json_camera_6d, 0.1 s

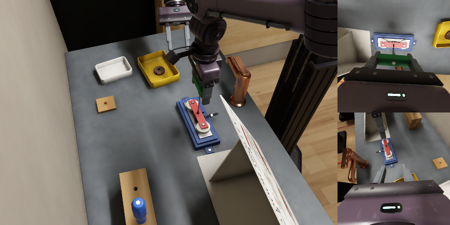R 32 -210 944, 8 100 4, -100 9 -5, 44. L 90 -64 837, 1 63 78, -27 -75 61, 75. Base. Camera 774, -2 -63 -78
{"right": {"position": [0.032, -0.210, 0.944], "rotation": [0.052, 0.038, -0.998, -0.995, 0.087, -0.049], "gripper": 0.044}, "left": {"position": [0.090, -0.064, 0.837], "rotation": [-0.964, 0.212, -0.160, -0.266, -0.749, 0.607], "gripper": 0.075}, "base": [0.000, 0.000, 0.000]}

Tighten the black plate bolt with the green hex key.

{"right": {"position": [0.032, -0.210, 0.945], "rotation": [0.053, 0.037, -0.998, -0.995, 0.087, -0.049], "gripper": 0.044}, "left": {"position": [0.090, -0.065, 0.838], "rotation": [-0.732, 0.538, -0.417, -0.681, -0.562, 0.471], "gripper": 0.066}, "base": [0.000, 0.000, -0.001]}
